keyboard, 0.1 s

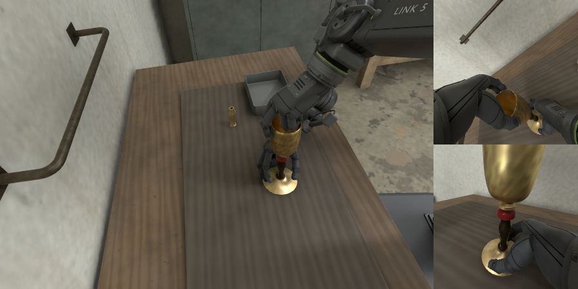R 92 547 381, 0 81 -59, -99 -9 -14, 48, tips 20 9 105, 20 66 105, 8 73 104, -8 35 50, -18 34 45. L 92 383 380, 0 100 1, 95 -1 30, 49, tips 15 -9 105, 20 -70 105, 5 -71 105, -8 -35 48, -18 -34 44. Camera 1316, -8 74 67, 99 10 0

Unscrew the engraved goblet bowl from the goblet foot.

R> x14 little 0 0 1 L> d1 r1 q11 x16 thumb 0 1 1 ring 0 -1 -2
